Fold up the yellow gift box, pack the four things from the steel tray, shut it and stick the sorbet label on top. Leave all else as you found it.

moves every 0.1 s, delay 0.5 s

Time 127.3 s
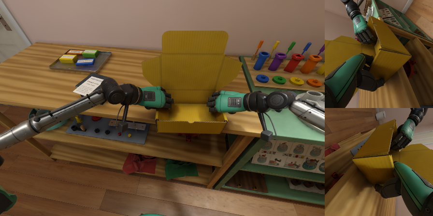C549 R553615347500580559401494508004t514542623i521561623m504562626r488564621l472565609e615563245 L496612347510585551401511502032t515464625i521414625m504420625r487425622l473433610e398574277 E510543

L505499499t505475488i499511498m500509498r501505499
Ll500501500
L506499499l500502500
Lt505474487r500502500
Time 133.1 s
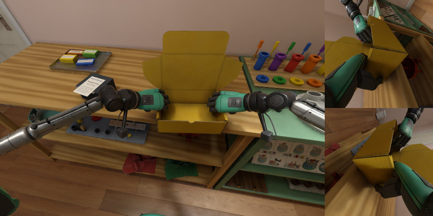C549 R553615347501580560401495509004t513542623i520561624m504562626r488564621l472564609e615563245 L495613347513580559401514502006t514458622i521437624m504437625r488434621l472431609e396575274 E510543

R501508500
L500505500m500505498
L500507500
L500510500t503493498
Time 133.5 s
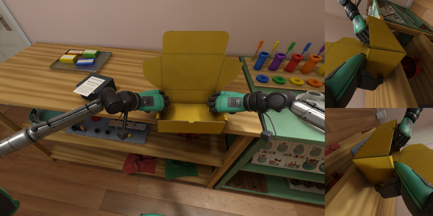C549 R553615347501580560401495509004t513542623i520561624m504562626r488564621l472564609e615563245 L495613347513579560401515502006t514458623i521437624m504437624r488434621l472432609e396575274 E510543

L500513500
L500515500
L500516500t503493498
L500517501t503491497m500502500
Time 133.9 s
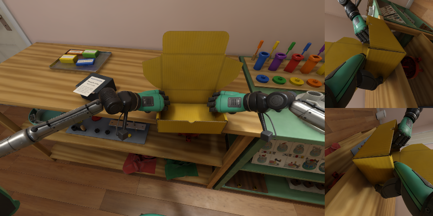C549 R553615347501580560401495509004t513542623i520561624m504562626r488564621l472564610e615563245 L495614347513579560401515502006t514458623i521437624m504437624r488434621l473432610e396576273 E510543

R501509500
L499515501r500501500
hold
hold
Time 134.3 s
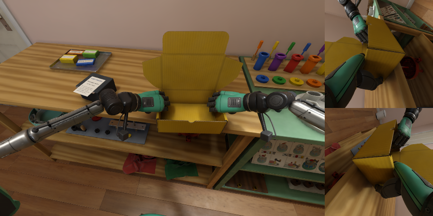C549 R553615347502580560401495509004t513542623i520561624m504562626r488564621l472564610e615563246 L495614347514579560401516502007t513459623i521437624m504437624r488434621l473432610e396576274 E510543

R501504500t503521490i500494498m501492497l499498500 L499509501t504489496i500501500r500502500
R500499502t503519491i500495498 L499505503t504487495i500502500m500503499
R499496510501501500500t503517493i500496499m501493498 L499502514502501501500t504487495
R498495519502502501500t502516494i500497499r500499500l500497499 L497500525502502501500t504487495r500503499
R496496524502503501500t502515494m500494498 L496500532501503500500i500502499m500504498
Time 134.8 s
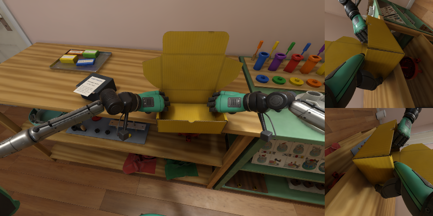C549 R553615347502580560401495509004t513542623i520561624m504562626r488564621l472564610e615563246 L495615347514580559401516502007t512459623i521437624m504437625r488434622l473432610e396576274 E510543

R496498524501504501500 L495500533501503500500m500505498l499501500
R496498524500504501500i500498499l500498500 L495501532501503500500
R497499524501503500500t502515494 L496501531501503500500
R497499523501503500500 L496500531500503500500l500502499
